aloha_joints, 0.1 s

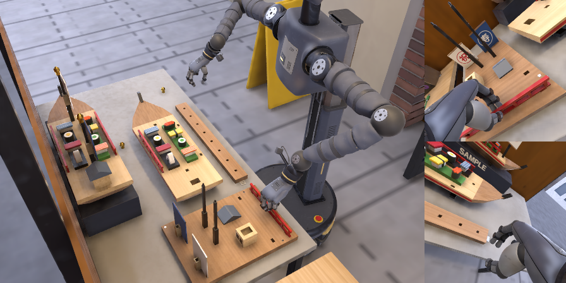R joints 41 80 -63 133 36 -60 65, 431 -300 113, 0 0 -100, 100 0 0, 30, tips 15 24 124, 24 69 125, 6 70 125, -10 40 66, -21 39 60. L joints 34 99 -81 123 13 -33 90, 357 453 38, 0 0 -100, -98 -22 0, 4, tips 15 -36 124, 23 -55 125, 6 -55 125, -9 -40 63, -21 -39 57. Torso joints 725. Base. Camera 803 1298 1205, -20 -72 -67, -96 28 -1
[0.590, 1.720, -1.412, 2.146, 0.220, -0.572, 1.572, 0.04, 0.015, -0.036, 0.124, 0.023, -0.055, 0.125, 0.006, -0.055, 0.125, -0.009, -0.040, 0.063, -0.021, -0.039, 0.057, 0.716, 1.391, -1.100, 2.317, 0.623, -1.048, 1.135, 0.32, 0.015, 0.024, 0.124, 0.024, 0.069, 0.125, 0.006, 0.070, 0.125, -0.010, 0.040, 0.066, -0.021, 0.039, 0.060, 0.725, 0.000, 0.000, 0.000]

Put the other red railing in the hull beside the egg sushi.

[0.593, 1.758, -1.376, 2.182, 0.288, -0.578, 1.523, 0.00, 0.016, -0.049, 0.120, 0.022, -0.050, 0.123, 0.006, -0.048, 0.122, -0.010, -0.040, 0.060, -0.020, -0.039, 0.055, 0.715, 1.392, -1.101, 2.317, 0.623, -1.046, 1.135, 0.32, 0.015, 0.024, 0.124, 0.024, 0.070, 0.125, 0.006, 0.070, 0.125, -0.011, 0.040, 0.066, -0.021, 0.039, 0.060, 0.725, 0.000, 0.000, 0.000]
